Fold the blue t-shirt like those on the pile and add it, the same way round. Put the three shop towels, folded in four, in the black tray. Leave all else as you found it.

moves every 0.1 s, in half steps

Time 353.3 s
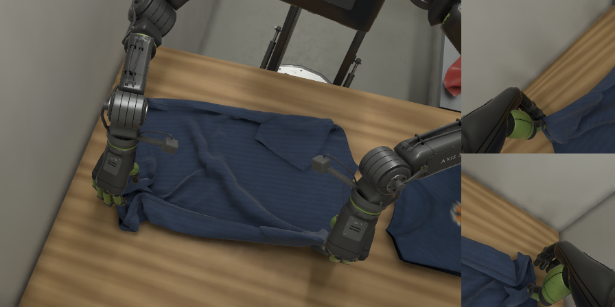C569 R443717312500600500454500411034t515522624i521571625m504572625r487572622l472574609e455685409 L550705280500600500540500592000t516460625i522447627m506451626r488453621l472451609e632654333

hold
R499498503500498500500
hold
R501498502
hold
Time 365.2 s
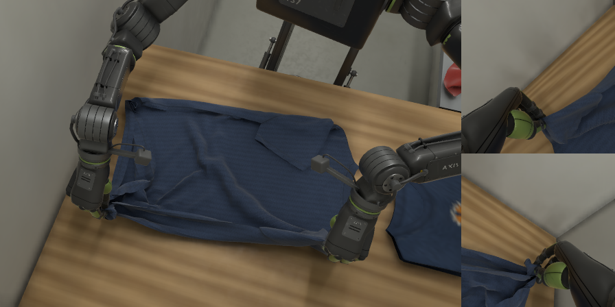C569 R432715304500600501461500408000t515556621i521567626m504541622r487551622l473553609e446684401 L550705280500600500539500592000t516460625i522447627m506451626r488453621l472451609e635653323

hold
hold
hold
hold
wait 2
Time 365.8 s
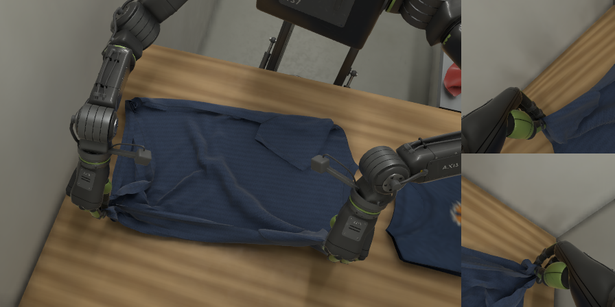C569 R432715304500600501461500408000t515556621i521567626m504541622r487551622l473553609e446684401 L550705280500600500539500592000t516460625i522447627m506451626r488453621l472451609e635653323

hold
hold
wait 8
Re512512492
Re523526488
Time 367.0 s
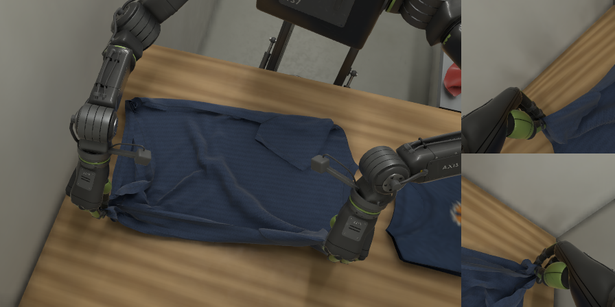C569 R432715304500600500461500408000t516556621i521567626m504541622r487551622l473553609e447685400 L550705280500600500539500592000t516460625i522447627m506451626r488453621l472451609e635653323

Re530530483
Re531528482
Re535526480
Re536524479
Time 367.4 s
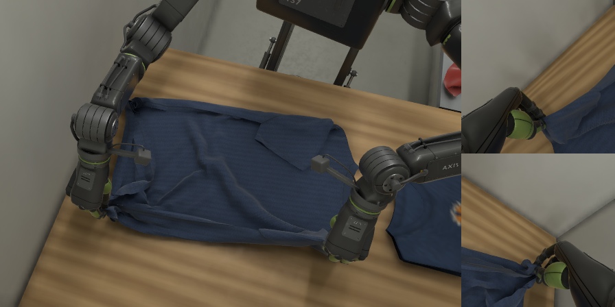C569 R432715304500600500461500408000t515556621i521567626m504541622r487551622l473553609e454692397 L550705280500600500539500592000t516460625i522447627m506451626r488453621l472451609e635653323

Re538522478
R501500502e536518479
Re525510486
hold
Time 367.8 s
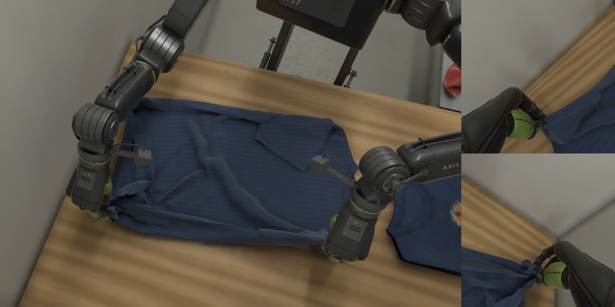C569 R432715304500600500461500408000t515556621i521567626m504541622r487551622l473553609e460696393 L550705280500600500539500592000t516460625i522447627m506451626r488453621l472451609e635653323

hold
hold
hold
R498492504 L499494503
R495488508 L499492506
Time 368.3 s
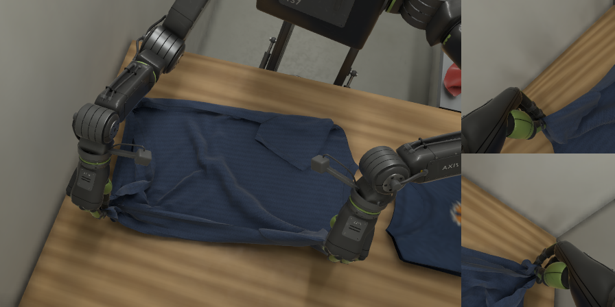C569 R432715304500600501461500408000t515556621i521567626m504541622r487551622l473553609e460696393 L550705280500600500539500592000t516460625i522447627m506451626r488453621l472451609e635653323

R490484511 L498488508
R487480513 L498486508
R485476514 L498484508
R485476514 L499482510
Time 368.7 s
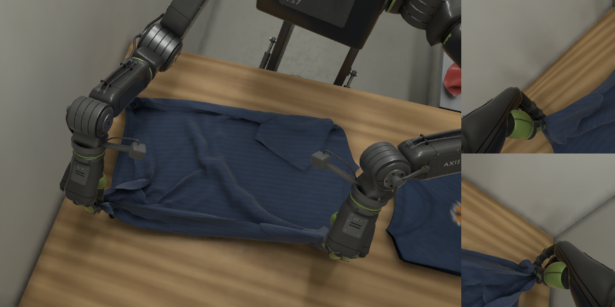C569 R429711306500600500460500408000t515556621i521567626m504541622r487551622l473553609e459695394 L550703281500600500539500592000t516460625i522447627m506451626r488453621l472451609e635652323

R485474514 L499482510
R485474514 L498482508
R484474515499500498500 L498482508
R484474515 L499482510
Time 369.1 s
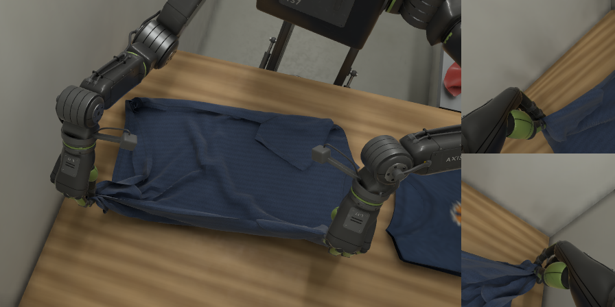C569 R426707309500600500461500408000t515556620i521567626m504541622r487551622l473553609e456693395 L550699283500600500539500592000t516460625i522447627m506451626r488453621l472451609e635651323

R484474515 L499482510
R485474514 L498482511
R485474514 L497482509
R485476514 L498484508
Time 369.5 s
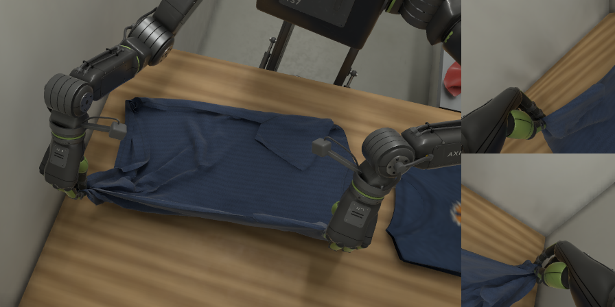C569 R422701311500600500461500408000t515556620i521567626m504541622r487551622l473553609e454690395 L549696285500600500539500592000t516460625i522447627m506451626r488453621l472451609e635649323

R485478514 L498484508
R487478513 L498484508
R490482511 L500488507
R494486509 L502490506
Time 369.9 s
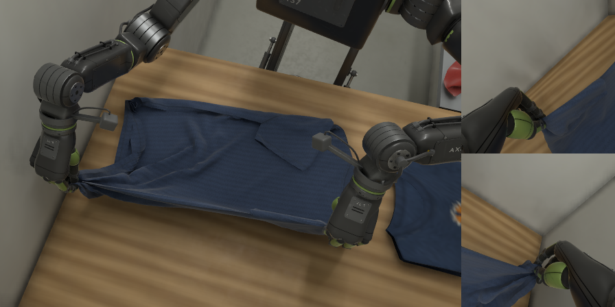C569 R420698313500600500461500408000t515557620i521567626m504541622r487551622l473553609e452688396 L549694286500600500539500592000t516460625i522447627m506451626r488453621l472451609e635648323

R496492505
hold
hold
hold
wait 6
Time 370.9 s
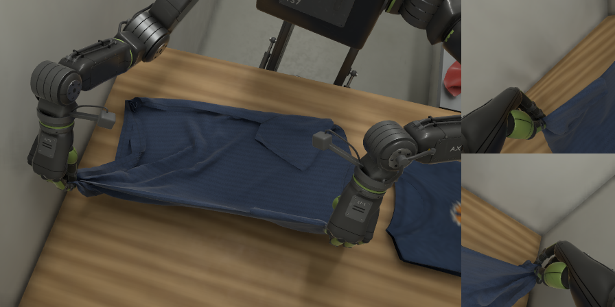C569 R419697314500600500461500408000t515557620i521567626m504541621r487551622l473553609e452687396 L549693286500600500539500592000t516460625i522447627m506451626r488453621l472451609e635648323

R500502500 L499498503
R499508498 L498500501
R500514496
R500518493 L497500499
